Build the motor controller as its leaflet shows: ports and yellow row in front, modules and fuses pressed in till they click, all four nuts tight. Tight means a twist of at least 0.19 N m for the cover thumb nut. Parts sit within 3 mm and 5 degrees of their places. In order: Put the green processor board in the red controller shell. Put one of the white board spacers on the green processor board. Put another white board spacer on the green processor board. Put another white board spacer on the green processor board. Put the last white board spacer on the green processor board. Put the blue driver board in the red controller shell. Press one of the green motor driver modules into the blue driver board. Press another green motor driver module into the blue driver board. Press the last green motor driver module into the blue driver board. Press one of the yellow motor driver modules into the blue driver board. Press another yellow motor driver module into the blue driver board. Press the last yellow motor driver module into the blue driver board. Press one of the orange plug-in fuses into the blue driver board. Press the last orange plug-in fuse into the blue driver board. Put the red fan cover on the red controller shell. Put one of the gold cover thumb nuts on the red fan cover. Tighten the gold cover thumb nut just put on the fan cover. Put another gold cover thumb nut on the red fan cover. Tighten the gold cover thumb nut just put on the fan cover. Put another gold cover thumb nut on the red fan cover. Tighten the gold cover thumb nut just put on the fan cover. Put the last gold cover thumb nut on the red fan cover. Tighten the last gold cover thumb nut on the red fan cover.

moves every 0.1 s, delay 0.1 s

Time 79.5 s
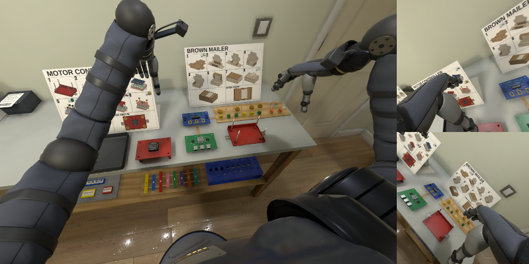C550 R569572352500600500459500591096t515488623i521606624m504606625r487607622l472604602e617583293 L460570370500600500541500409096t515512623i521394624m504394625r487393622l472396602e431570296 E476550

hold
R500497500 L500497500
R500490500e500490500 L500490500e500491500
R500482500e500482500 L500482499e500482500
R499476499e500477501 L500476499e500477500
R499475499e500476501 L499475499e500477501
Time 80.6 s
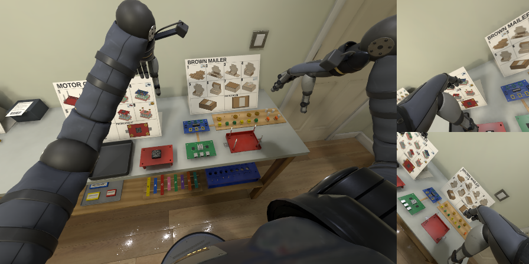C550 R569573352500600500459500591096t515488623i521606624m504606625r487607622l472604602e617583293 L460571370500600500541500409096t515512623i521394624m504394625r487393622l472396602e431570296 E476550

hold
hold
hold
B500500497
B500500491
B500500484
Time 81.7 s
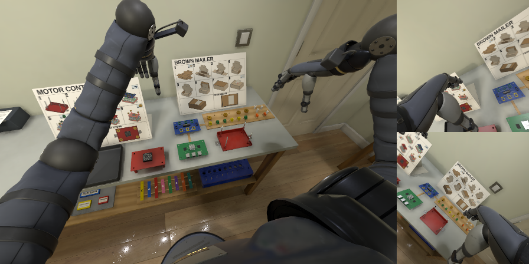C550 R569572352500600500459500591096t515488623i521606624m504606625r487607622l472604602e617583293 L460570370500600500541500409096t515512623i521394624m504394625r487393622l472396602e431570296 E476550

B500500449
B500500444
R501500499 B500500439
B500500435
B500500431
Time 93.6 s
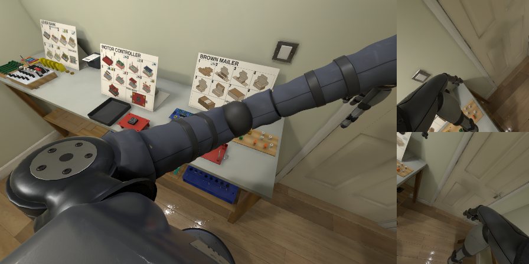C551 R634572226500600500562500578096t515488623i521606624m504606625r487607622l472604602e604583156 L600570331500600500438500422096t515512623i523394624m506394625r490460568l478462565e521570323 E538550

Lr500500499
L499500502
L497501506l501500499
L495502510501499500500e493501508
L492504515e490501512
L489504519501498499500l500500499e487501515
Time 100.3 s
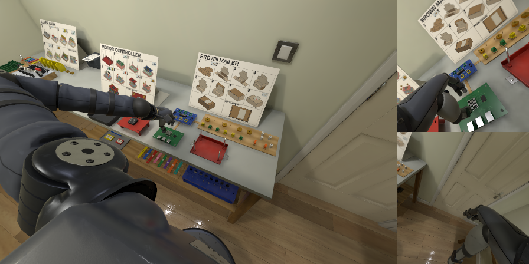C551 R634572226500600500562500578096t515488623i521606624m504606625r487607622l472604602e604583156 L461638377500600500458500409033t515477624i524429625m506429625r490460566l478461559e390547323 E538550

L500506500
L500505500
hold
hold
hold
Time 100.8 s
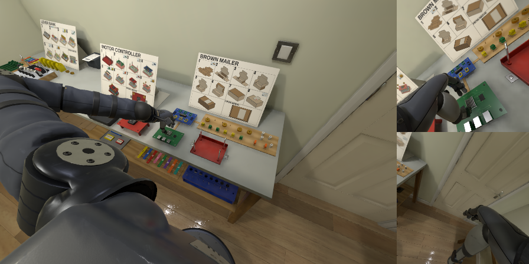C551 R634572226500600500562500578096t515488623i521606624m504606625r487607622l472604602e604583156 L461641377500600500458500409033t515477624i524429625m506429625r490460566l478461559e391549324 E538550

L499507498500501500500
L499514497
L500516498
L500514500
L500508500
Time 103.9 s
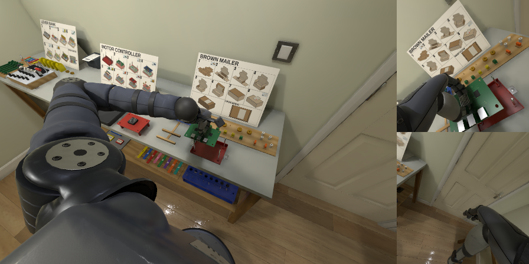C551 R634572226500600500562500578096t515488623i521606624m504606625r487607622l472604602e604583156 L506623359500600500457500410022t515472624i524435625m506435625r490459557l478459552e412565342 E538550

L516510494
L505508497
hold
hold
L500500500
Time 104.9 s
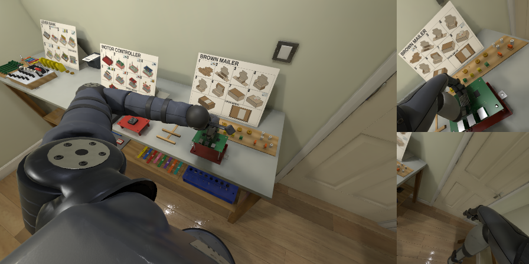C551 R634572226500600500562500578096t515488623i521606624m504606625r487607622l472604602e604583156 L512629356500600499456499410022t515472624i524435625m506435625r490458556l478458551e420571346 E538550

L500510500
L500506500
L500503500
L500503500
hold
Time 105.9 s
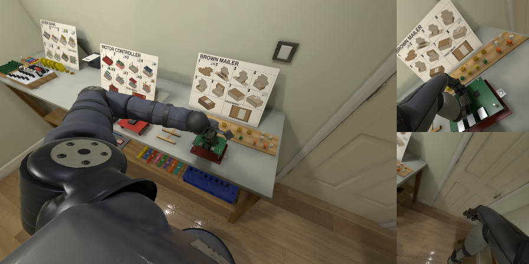C551 R634572226500600500562500578096t515488623i521606624m504606625r487607622l472604602e604583156 L512635356500600499455499410022t515472624i524435625m506435625r490458556l478458551e421574345 E538550

L500521500
L500520500
L500517500t500489497r500499500
L500514500
L500510500
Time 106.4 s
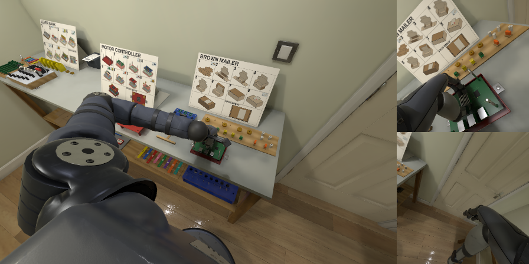C551 R634572226500600500562500578096t515488623i521606624m504606625r487607622l472604602e604583156 L512646356500600499455499410022t515472624i524435625m506435625r490457556l478458551e422578344 E538550

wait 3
L500501500t500492498i500504499m500503499
Lt500497500i500501500m500501500
Lt500501500i500499500m500499500
Lt500502500i500498500m500498500
Li500498500m500498500
Lt500501500
Lm500498500
Lt500501500m500498500
Li500498500m500497500
hold
L500499500m500497501
L500490500m500497501
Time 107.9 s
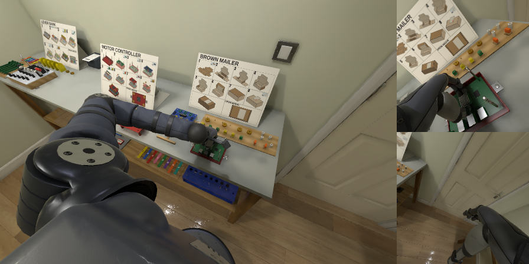C551 R634572226500600500562500578096t515488623i521606624m504606625r487607622l472604602e604583156 L512647356500600499456499410026t515474624i524432625m506434624r490457556l478458551e422579344 E538550

L500480501i500501500m500497501e498489503
L500469501i500501500m500499500r500501502l500501502e497484504
L500464500r500503504l500501503
L500468499t500501500i500499500m500501500r500502506l501502506
L500477500r500501504l500501504
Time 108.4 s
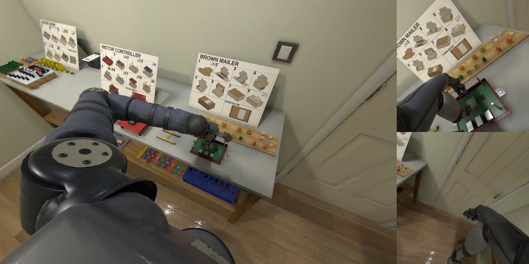C551 R634572226500600500562500578096t515488623i521606624m504606625r487607622l472604602e604583156 L512636356500600499456499410028t515474624i524432625m506431625r490458558l478459552e421574345 E538550

L500488500l500500503
Lr500500502l500500502
hold
Lr500500502
L501499500t500497500i500503500m500504500r500500503l501501502
L507494502500503500500t500496500m500505500
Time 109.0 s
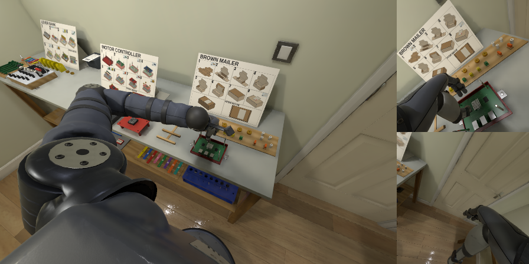C551 R634572226500600500562500578096t515488623i521606624m504606625r487607622l472604602e604583156 L512630356500600499455499410029t515475624i524431625m506431625r490460563l478460558e420572346 E538550

L515490503500508500500i500503500m500505500
L528492506500515500500t500497500i500503500
L539497508500521500500t500499500i500500501
L546500509500524500500t501495499i500502500m500503499r500500498l500500499
L547500510500525499500t500501500i500499500m500501500r500501500l500499500e531500511
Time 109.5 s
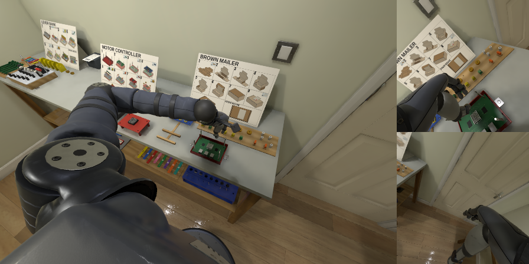C551 R634572226500600500562500578096t515488623i521606624m504606625r487607622l472604602e604583156 L523627359499600499438499421020t515471624i524435625m506437625r490460566l479461560e427573349 E538550

L547499510500525499500t500496499i500503499m500502499r500500499l500500499
L547499510501525499500t500501501i500502500m500498500r500500501l500500501
L547500510501525499500t500498500i500502500m500501500l501500500
L547500510500524499500t500495499i499502500m500502500r500499498l500500498
L547500510500524499500t500501500i500499500m500499500r500500501l501500500
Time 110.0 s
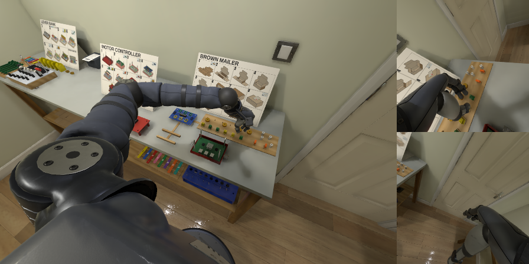C551 R634572226500600500562500578096t515488623i521606624m504606625r487607622l472604602e604583156 L548626364499600500410499457016t515469624i524437625m506438625r490460566l479461560e446573354 E538550

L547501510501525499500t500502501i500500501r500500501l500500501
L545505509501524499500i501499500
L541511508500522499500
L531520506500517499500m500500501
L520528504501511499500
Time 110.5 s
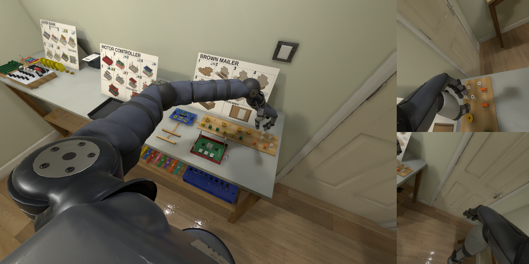C551 R634572226500600500562500578096t515488623i521606624m504606625r487607622l472604602e604583156 L572629369500600499400500499017t515470625i524437625m506437625r490460566l479461560e471574353 E538550

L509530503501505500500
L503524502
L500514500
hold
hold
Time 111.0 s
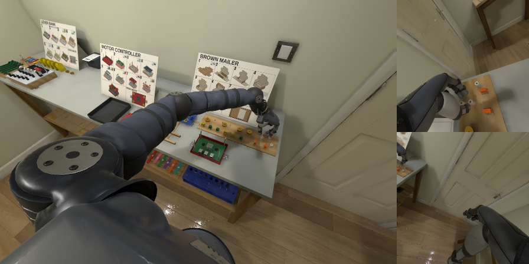C551 R634572226500600500562500578096t515488623i521606624m504606625r487607622l472604602e604583156 L578641370500600500400500509018t515470625i524437625m506437626r490460566l479461560e481581348 E538550

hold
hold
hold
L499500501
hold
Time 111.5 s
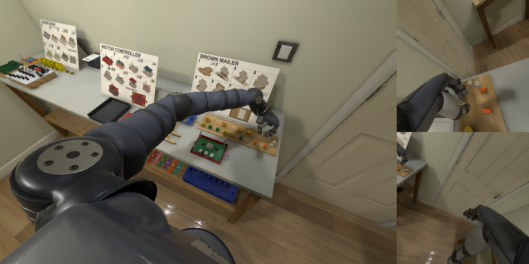C551 R634572226500600500562500578096t515488623i521606624m504606625r487607622l472604602e604583156 L578641370500600500400500509018t515470625i524437625m506437626r490460566l479461560e480581348 E538550

hold
hold
L505494497
L512489493500501500500
L524491486
L531497481e527496490
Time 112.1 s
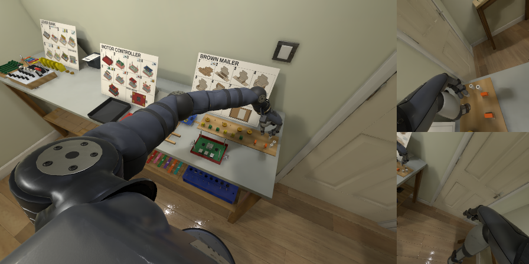C551 R634572226500600500562500578096t515488623i521606624m504606625r487607622l472604602e604583156 L581638368500600500400500510017t515470625i524437625m506437626r490460566l479461560e482580348 E538550

L526505484e524498490
L515510492
L505509497
L501503499
hold
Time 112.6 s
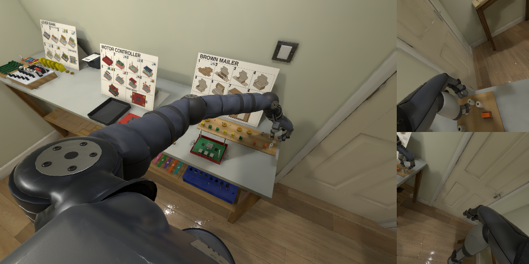C551 R634572226500600500562500578096t515488623i521606624m504606625r487607622l472604602e604583156 L590641363500600500400500510017t515470625i524437625m506437626r490460566l479461560e492580343 E538550

hold
L500507500
L500514499
L499517499
L500514500
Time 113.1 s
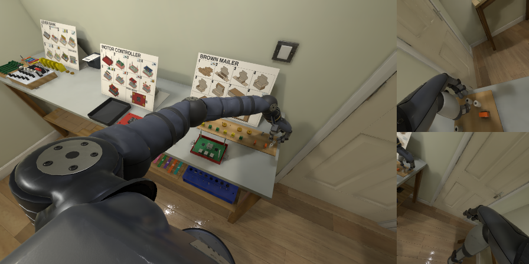C551 R634572226500600500562500578096t515488623i521606624m504606625r487607622l472604602e604583156 L590645362500600500400500510017t515470625i524437625m506437626r490460566l479461560e493581343 E538550

L500508500
hold
hold
hold
Lt500494500i500504501m500506500
hold
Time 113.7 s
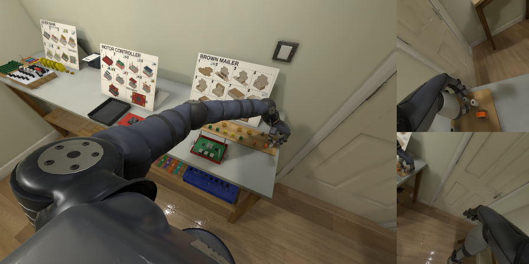C551 R634572226500600500562500578096t515488623i521606624m504606625r487607622l472604602e604583156 L590648362500600500400500510017t515470625i524437625m506437626r490460566l479461560e494583341 E538550

Lt500494499i500505500m500506499
Lt500494499i499507499m500506499
Lt500495500i499507500m500506500
Lt500499500i499501500m501500500
Lt500494498i499502499m500501499r500500499l500500499
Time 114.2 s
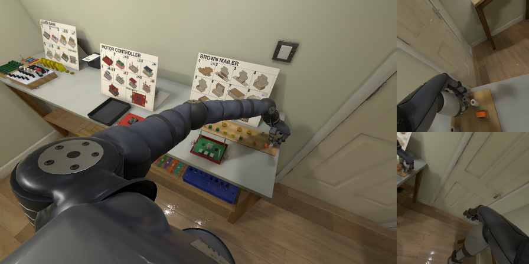C551 R634572226500600500562500578096t515488623i521606624m504606625r487607622l472604602e604583156 L590648363500600500400500510005t515464625i524444626m506445626r490460566l479461560e494583341 E538550

Lt501489495i499503497m500502497r500500497l500500497
Lt501488495i499505497m499505497l501500497
Lt501490496r500500497
Lt501490497i499507498m500506498r500500497l501499497
hold
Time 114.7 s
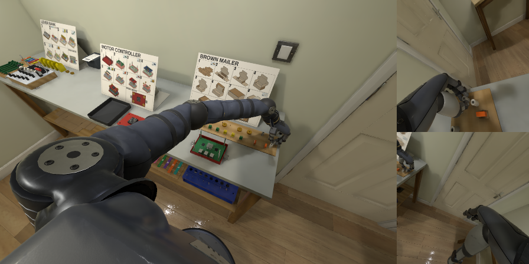C551 R634572226500600500562500578096t515488623i521606624m504606625r487607622l472604602e604583156 L590648363500600500400500510003t515462623i524442625m506445625r490460563l479461557e494583341 E538550

Lr500500497
Lr500500497l500500498
hold
L499494500r500499497l500500498
L499484500
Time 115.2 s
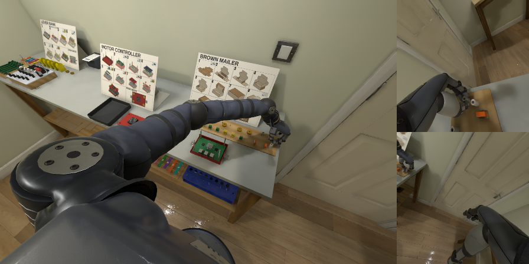C551 R634572226500600500562500578096t515488623i521606624m504606625r487607622l472604602e604583156 L590648362500600500400500510003t516462624i524443625m507445625r491460559l479460553e494583341 E538550

L496471500
L492461500500502499500r499499499l500499499
L482457502500504500500e476479518
L472459503499505500500
L462467503499507500500r500499499l500499499
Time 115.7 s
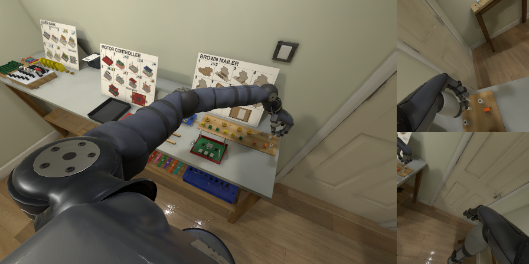C551 R634572226500600500562500578096t515488623i521606624m504606625r487607622l472604602e604583156 L585630363500600501401500513003t516462624i524443625m507445625r490458557l478459552e486576348 E538550

L454478503500509500500
L449488504500510501500
L447496504499511501500
L448499504499511500500
L447501504499511500500e456498501
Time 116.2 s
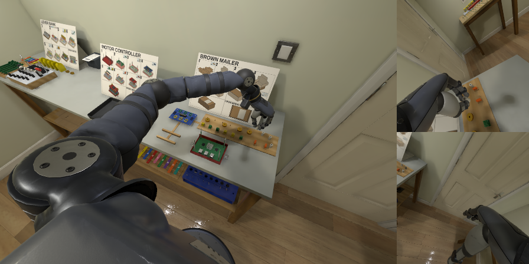C551 R634572226500600500562500578096t515488623i521606624m504606625r487607622l472604602e604583156 L560621365501600501405500530003t516462624i524443625m507445625r490458556l478458551e463573354 E538550

L447501504499510501500e457496499
L447501504499510501500e459496497
L447501504499511501500
L447501504500511500500
L447501504500511500500
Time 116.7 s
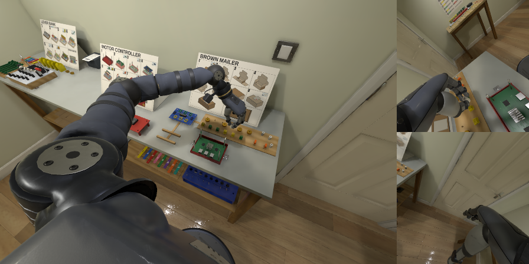C551 R634572226500600500562500578096t515488623i521606624m504606625r487607622l472604602e604583156 L532621367500600501412500547003t516462624i524443625m507445625r490458556l478458551e441571353 E538550

L447501504499510501500
L449501504499510501500
L451501504500510501500
L461503503500508500500
L475509502499505500500
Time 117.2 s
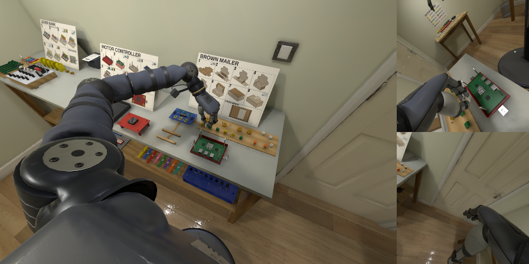C551 R634572226500600500562500578096t515488623i521606624m504606625r487607622l472604602e604583156 L505622369500600501422500562003t516462624i524443625m507445625r490458556l478458551e422568348 E538550

L488510502
L497506501500501501500
hold
hold
hold
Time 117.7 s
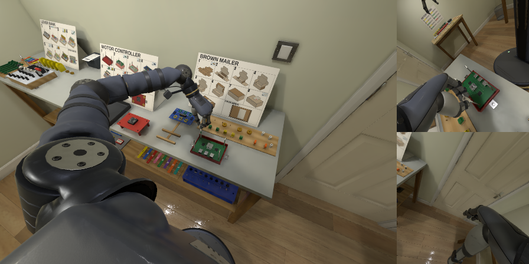C551 R634572226500600500562500578096t515488623i521606624m504606625r487607622l472604602e604583156 L500625369500600500424500565003t516462624i524443625m507445625r490458556l478458551e419568346 E538550

hold
L500500500499500499500
L500501500498500498500
L500502500
L500502501499500498500e501498501
